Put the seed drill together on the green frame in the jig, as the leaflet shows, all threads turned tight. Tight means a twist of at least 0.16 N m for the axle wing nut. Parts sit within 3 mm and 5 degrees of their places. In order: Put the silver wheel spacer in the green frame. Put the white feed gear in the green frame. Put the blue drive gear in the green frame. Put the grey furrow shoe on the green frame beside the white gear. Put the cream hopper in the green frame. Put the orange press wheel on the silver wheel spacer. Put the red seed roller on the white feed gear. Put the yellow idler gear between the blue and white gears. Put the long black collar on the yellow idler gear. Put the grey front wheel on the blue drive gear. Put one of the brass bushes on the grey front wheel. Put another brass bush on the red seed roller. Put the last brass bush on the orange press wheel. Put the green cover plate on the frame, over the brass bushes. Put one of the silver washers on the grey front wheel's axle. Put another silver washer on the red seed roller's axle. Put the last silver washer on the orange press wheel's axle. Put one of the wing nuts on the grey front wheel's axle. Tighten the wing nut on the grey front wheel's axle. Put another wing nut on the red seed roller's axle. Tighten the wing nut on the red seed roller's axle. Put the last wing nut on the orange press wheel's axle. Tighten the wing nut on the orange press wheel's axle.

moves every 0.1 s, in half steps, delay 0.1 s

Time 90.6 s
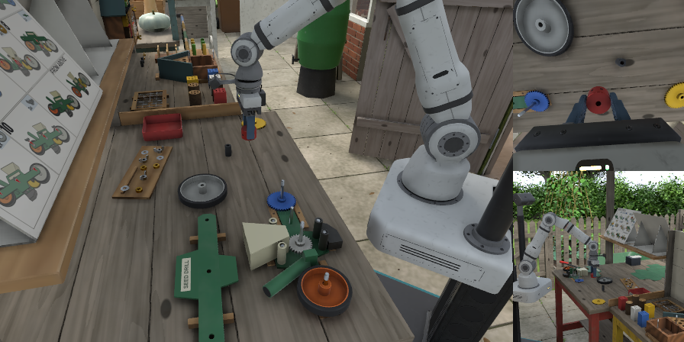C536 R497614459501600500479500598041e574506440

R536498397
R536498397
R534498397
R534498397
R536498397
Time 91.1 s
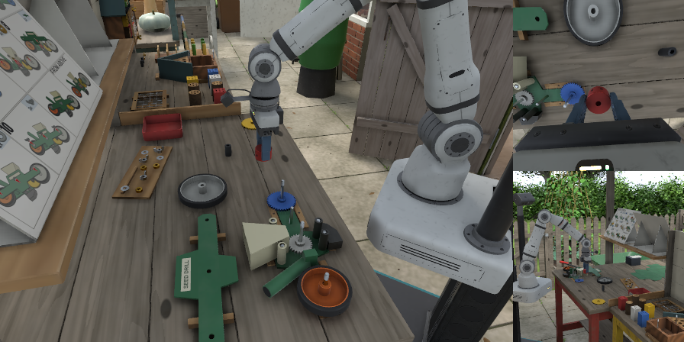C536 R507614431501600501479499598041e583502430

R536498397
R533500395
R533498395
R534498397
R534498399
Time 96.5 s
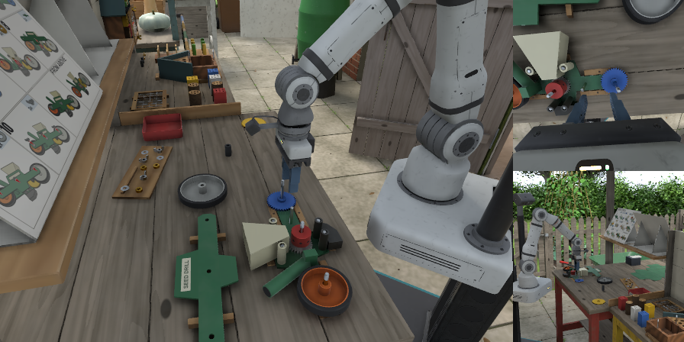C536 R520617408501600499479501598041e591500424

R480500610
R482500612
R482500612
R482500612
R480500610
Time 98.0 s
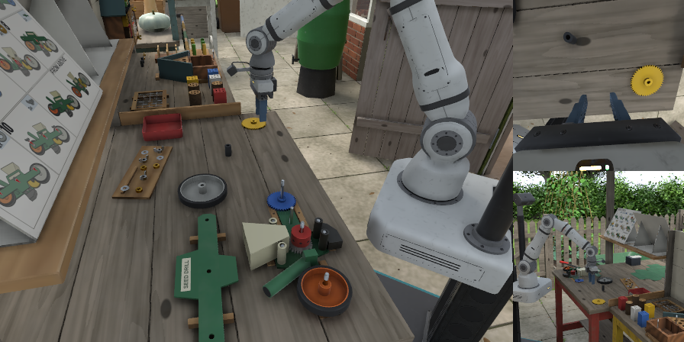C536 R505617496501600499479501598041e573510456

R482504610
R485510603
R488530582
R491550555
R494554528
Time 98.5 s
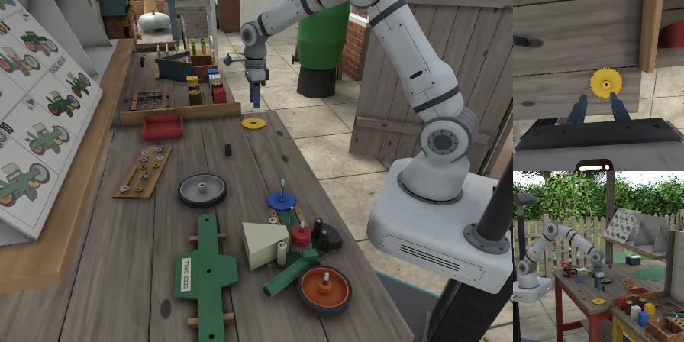C536 R500620523501600499479501598041e566521471

R498544511
R500530500
R500516498
R500508498
hold
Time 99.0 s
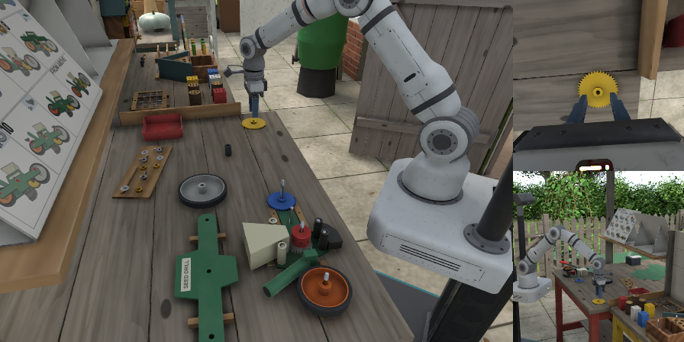C536 R499630527501600499479501598041e562526475

hold
hold
hold
R502512500500500500492
R502524500
R500532500
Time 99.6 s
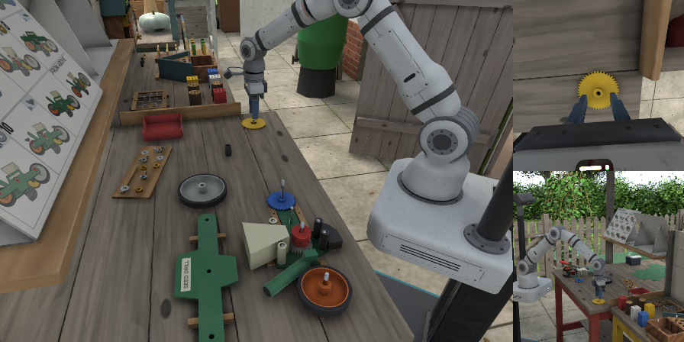C536 R500632526501600500479501598041e562526475

R500530500
R500522498
R500514500
hold
hold
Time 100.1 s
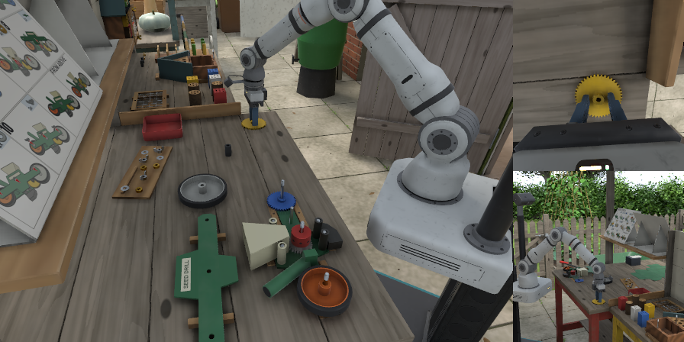C536 R500638526501600500479501598033e560529477

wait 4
R502498498
hold
R500498500
hold
R500500500500500500466
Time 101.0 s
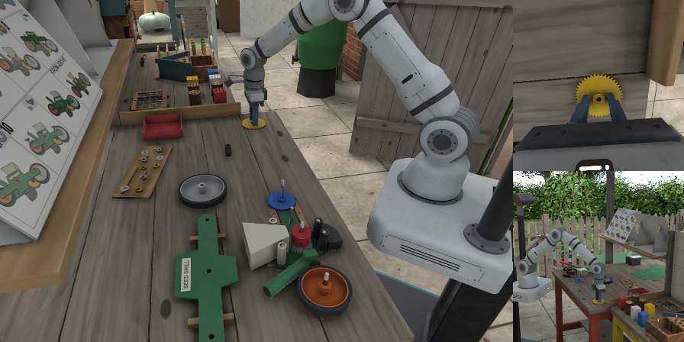C536 R500638526500600500479501598033e560529477

hold
hold
hold
hold
hold
hold
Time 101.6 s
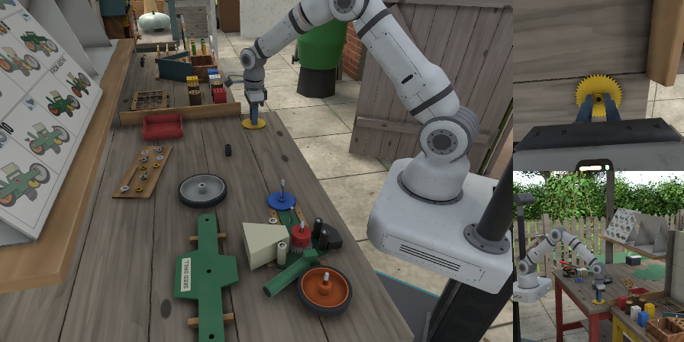C536 R500638526500600500479501598020e560529477

hold
R500482500
R500462500
R502430498
R502410489
R506410460
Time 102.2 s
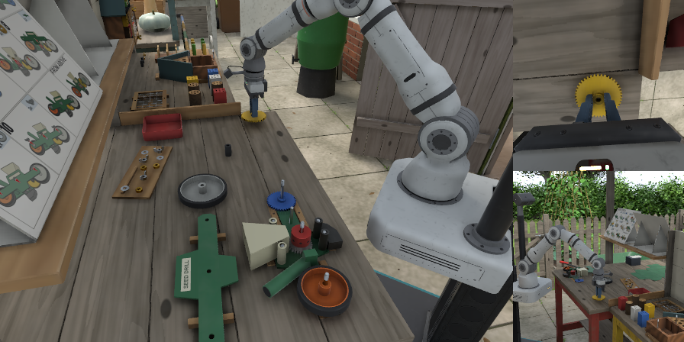C536 R500628526500600500479500598020e562526475

R512426430
R515456405
R517482392
R517498386
R519500386
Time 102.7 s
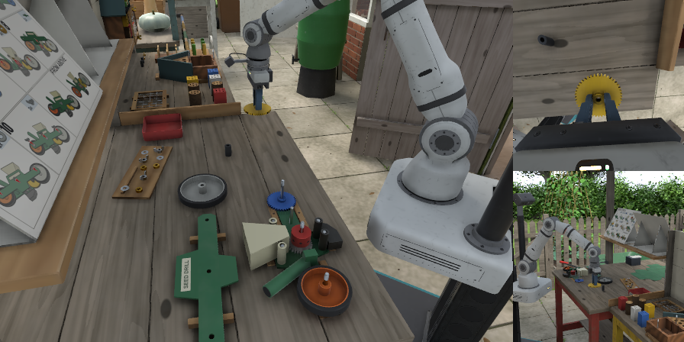C536 R503615504500600500479500598020e571513461

R519500386
R517500386
R517498386
R519498386
R519498386
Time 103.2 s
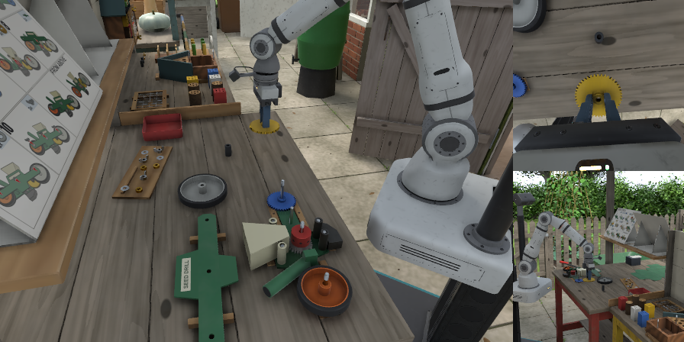C536 R508615474500600500479500598020e579505446

R517500386
R517500386
R517500386
R517498386
R517500386
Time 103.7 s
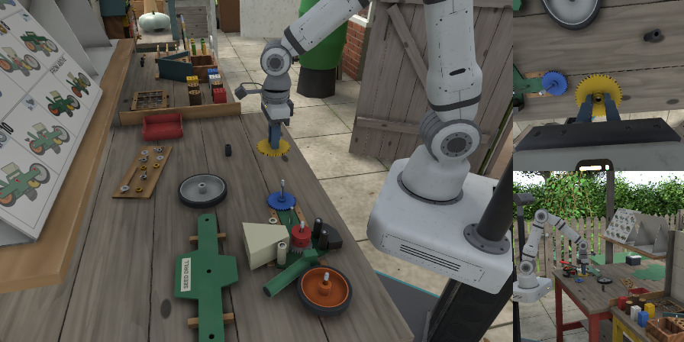C536 R514615443501600501479500598020e587501435

R517500386
R517500386
R517498386
R517500386
R515504395
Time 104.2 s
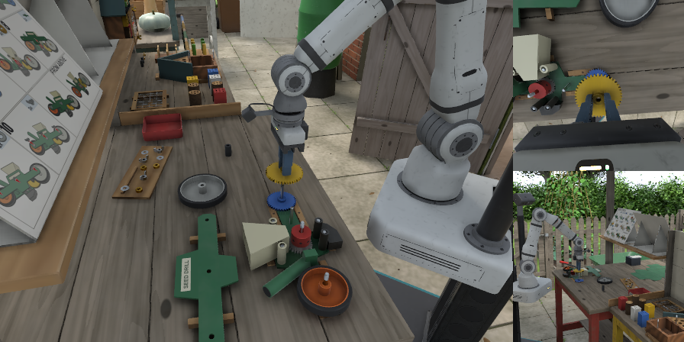C536 R519615413500600501479499598020e591499426

R514512409
R508524439
R503532467
R499528486
R501518496
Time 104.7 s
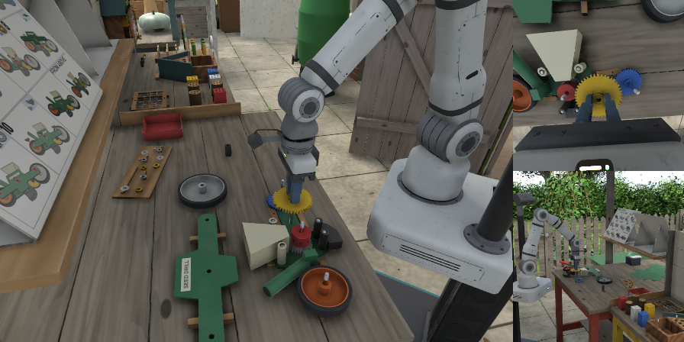C536 R522620396501600500479500598020e589501420

hold
R500502500
hold
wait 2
R500506500500502500500
R500512500
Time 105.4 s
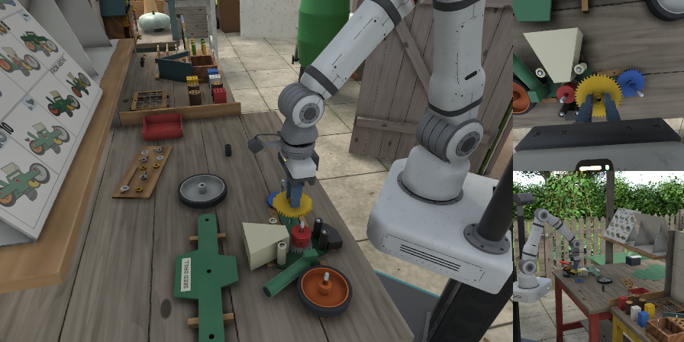C536 R522622396500600500479500598020e587501419

R500516500
R500514500
R500512500
R500510500
R500506500
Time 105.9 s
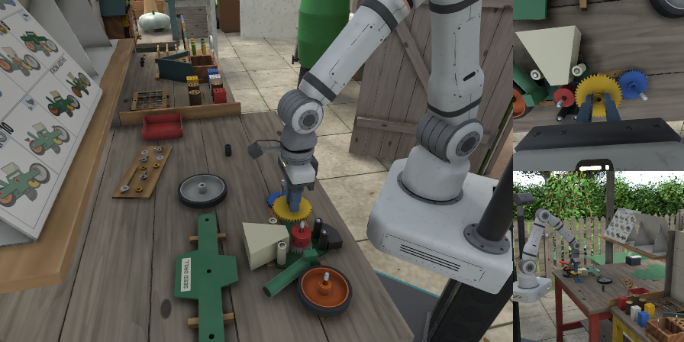C536 R522625396501600500480500598020e585502418

hold
hold
R500510500
R500522500
R500532500
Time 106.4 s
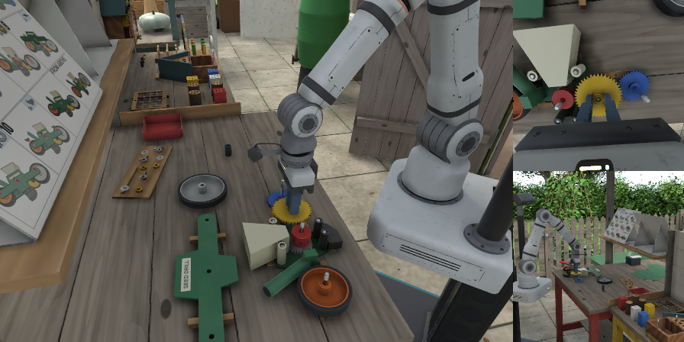C536 R522628396501600500480500598020e584502418

R500536500
R500532502
R500522500
R500514500
R500510500
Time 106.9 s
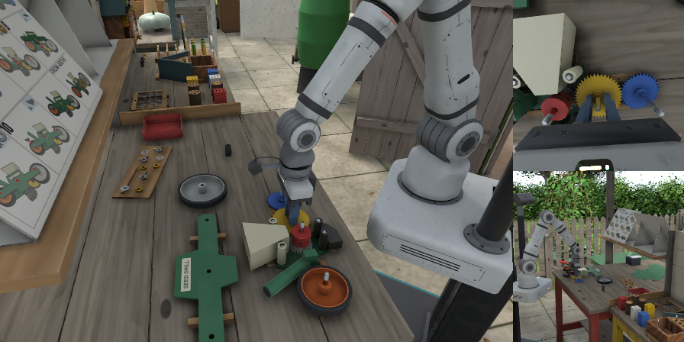C536 R522635396501600500480500598020e578505416

hold
hold
hold
R500500500500500500511
hold
hold
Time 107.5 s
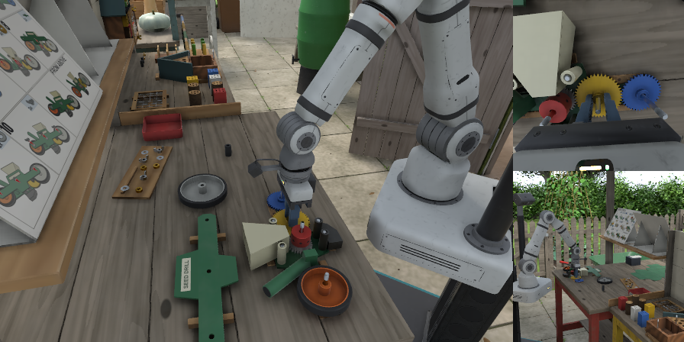C536 R522636396500600500480500598024e577506415

hold
hold
hold
R500482500
R500462500
R502438500
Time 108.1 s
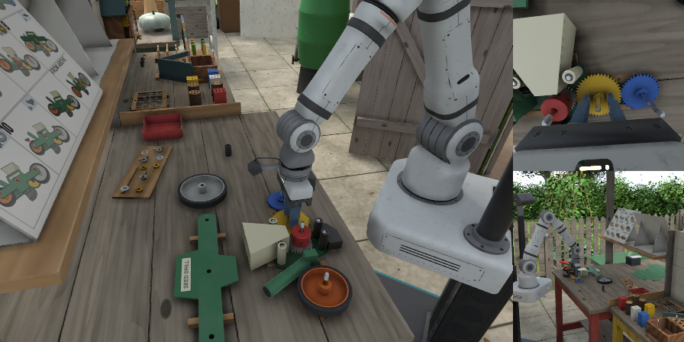C536 R522634396501600500480500598031e578505416

R500424502
R491424516
R481440537502500498508
R466466562
R456488585500500500500
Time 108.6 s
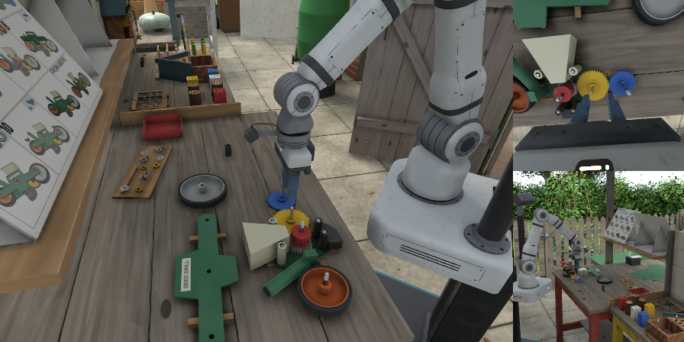C536 R519617401501600501480500598035e588501421

R449500598
R447500601
R445502601
R446500603
R446500605
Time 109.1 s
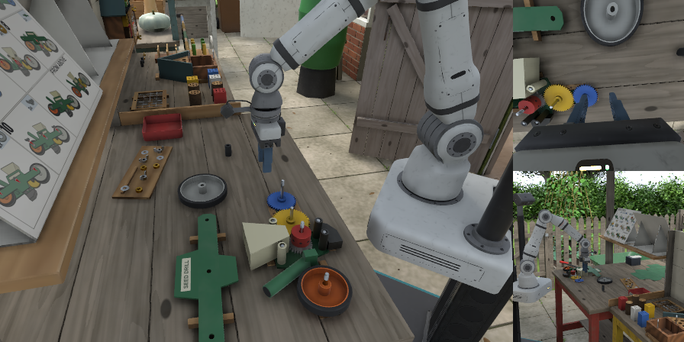C536 R505616427501600500480501598039e581503428

R446500603
R447502601
R447502601
R448500603
R447500601
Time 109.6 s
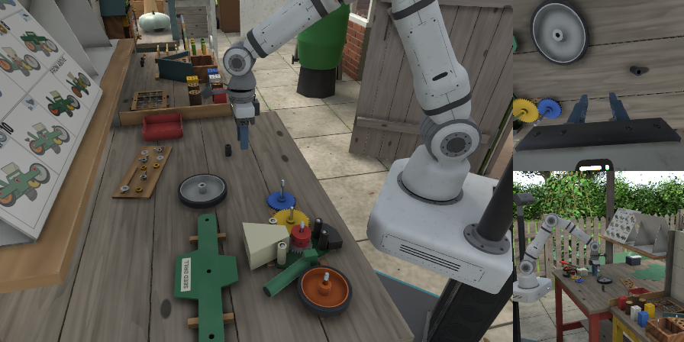C536 R491617454501600500480501598039e569509438

R452508592
R459518578
R472530553
R487534527
R496528509
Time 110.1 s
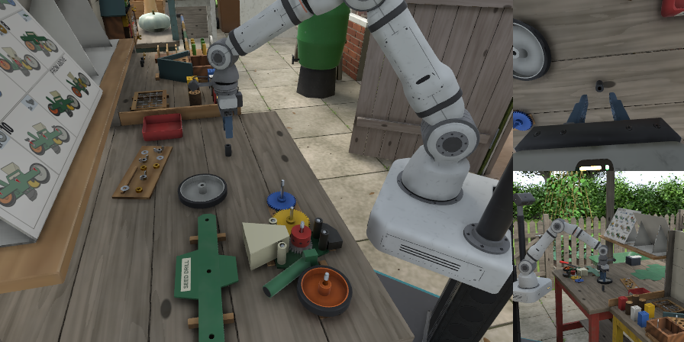C536 R480621474501600500480501598039e558518449

R498518502
R500508500500498500500
hold
hold
hold
R500500498
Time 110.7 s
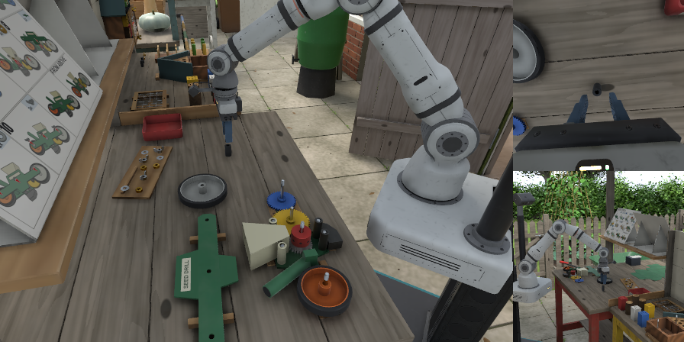C536 R480625475501600500479500598039e556519450

hold
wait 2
R500510498500500500492
R499522496
R499534496
R500538498
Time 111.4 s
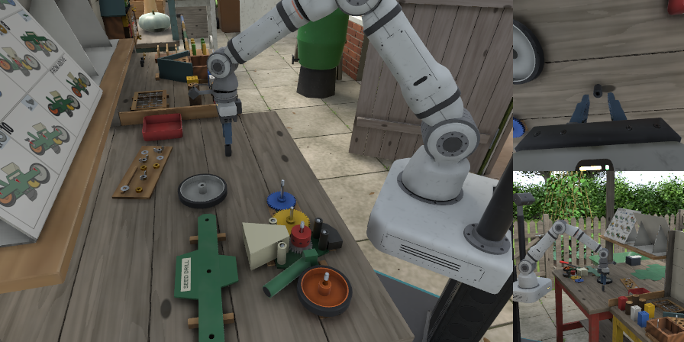C536 R480627474501600500479500598031e555520450

R500534498
R502526500
R502518500
R500510500
R500504500
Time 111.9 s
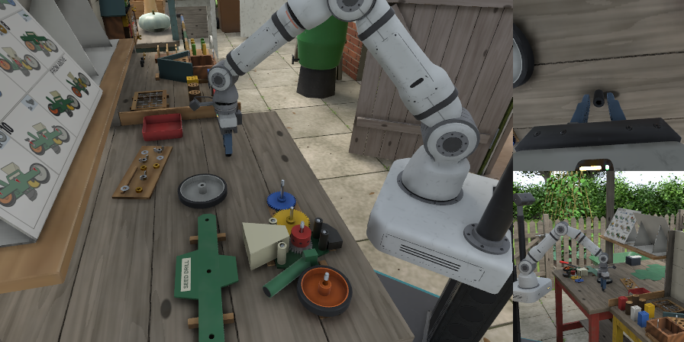C536 R480635474501600500479500598031e552523451

hold
hold
R500500500
R500500500500500500468
hold
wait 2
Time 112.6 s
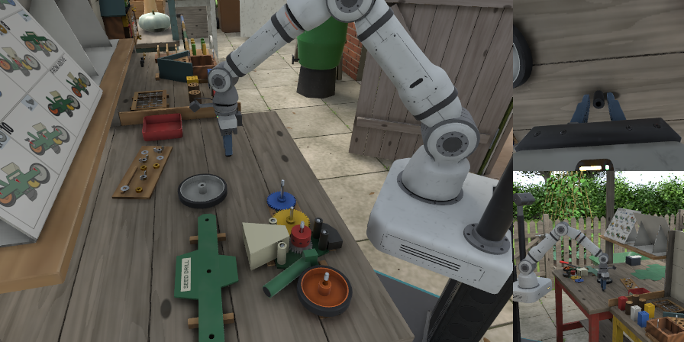C536 R480636474501600500479500598029e552523451

hold
hold
hold
hold
R500484500
R500464500
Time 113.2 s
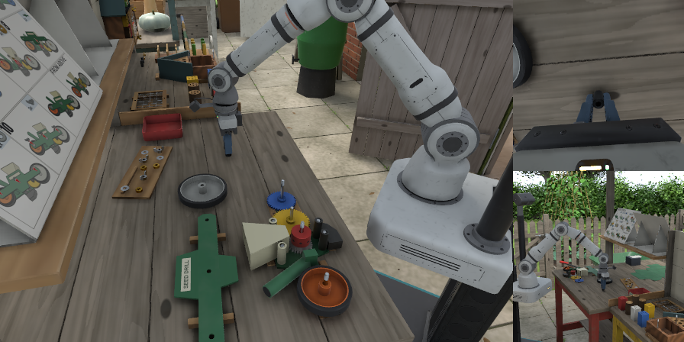C536 R480635474501600500479500598018e552523451

R502436498
R504416491
R516412470
R528424447
R539452424
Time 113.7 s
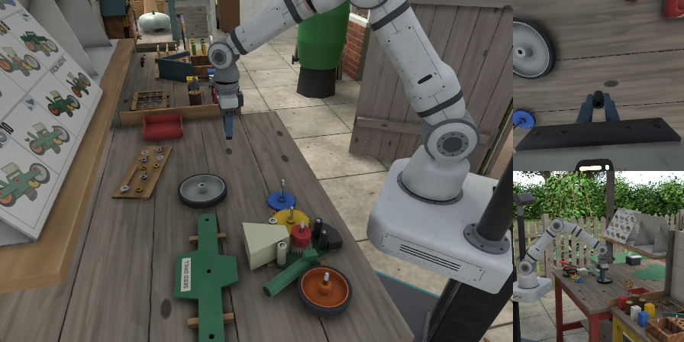C536 R482617469501600500479500598018e559516447

R548480408
R552496404
R552498404
R552500404
R549500402
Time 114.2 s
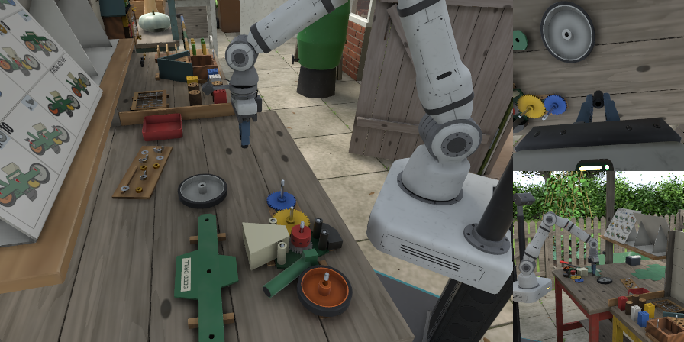C536 R495613445501600500479500598018e573507436

R549500402
R552500404
R552498404
R552498404
R550500404
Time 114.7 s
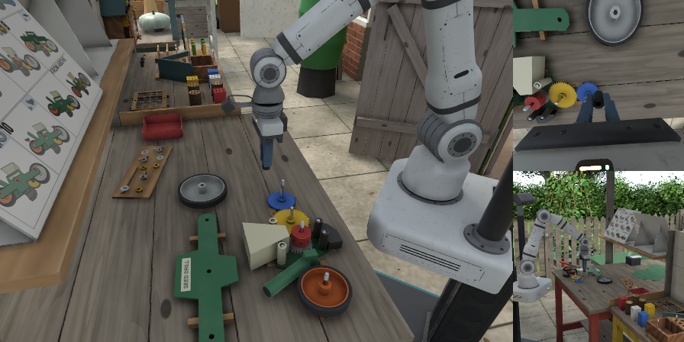C536 R509612420501600501479500598018e584502427

R550502406
R545506413
R538514427
R523524452
R512532477
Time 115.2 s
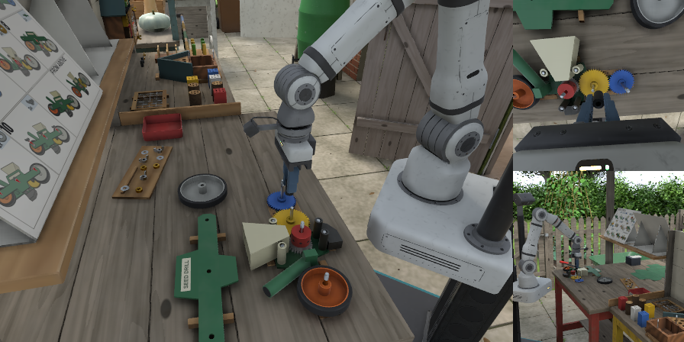C536 R520615398501600501479499598018e591500421

R502526491
R500516498
R500508500
hold
hold
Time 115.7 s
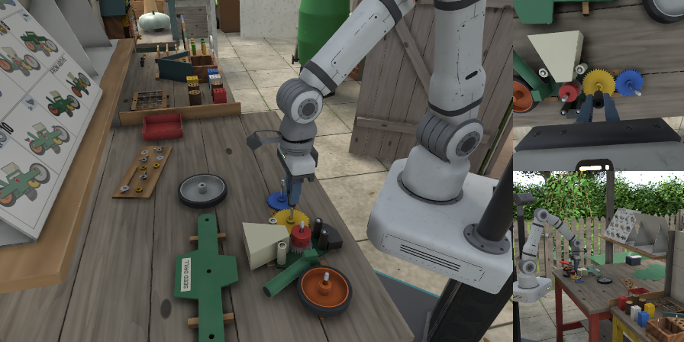C536 R521620396501600500479500598018e588501419

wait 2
R502506500
R502512500
R502516500
R500514500
R500512500
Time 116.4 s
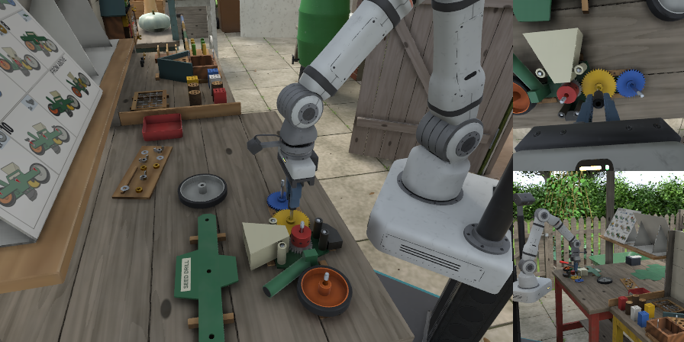C536 R522622396501600500479500598018e587501419

R500510500
hold
hold
hold
R500512500
